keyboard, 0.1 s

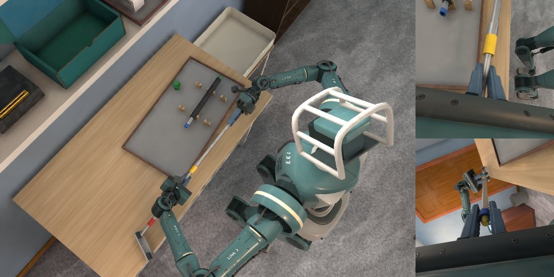R 152 1258 581, -61 22 -76, 22 97 10, 17. L -25 1327 360, 39 61 69, 79 16 -59, 10. Base. Camera 1420, 4 93 37, 100 -5 0

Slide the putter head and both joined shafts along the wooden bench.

R> a11 f6 s15 k1 x10 L> a11 f2 s15 x10
